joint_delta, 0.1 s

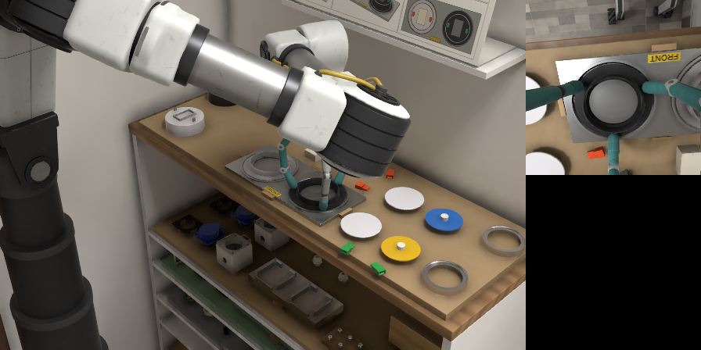R joints 54 52 -79 119 62 -84 12, 470 -204 897, 1 1 -100, 58 81 1, 86, tips 0 -49 199, 42 25 199, -43 25 199. Torso joints 497. Base. Camera -375 -1000 1688, 56 63 -55, 74 -67 -2

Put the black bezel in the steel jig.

R502500501502503497501501t500499500i501501500m500499500 B500500500
